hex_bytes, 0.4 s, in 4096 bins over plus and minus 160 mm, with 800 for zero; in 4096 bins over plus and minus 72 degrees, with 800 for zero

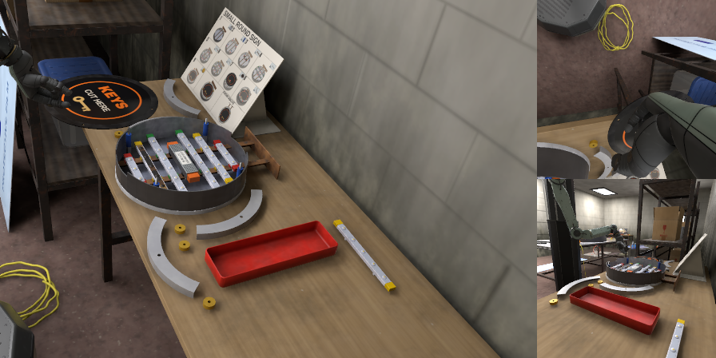R -470 812 1374, 96 28 -4, -24 87 43, 30, tips 20 20 149, 20 86 150, 8 52 90, -13 48 80. Base. Camera 908, 9 59 80, 99 -16 0

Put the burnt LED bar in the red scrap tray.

8F068FB7B77DAB0A6EE3B80B8547F48177937F58008008008008007F4800800800
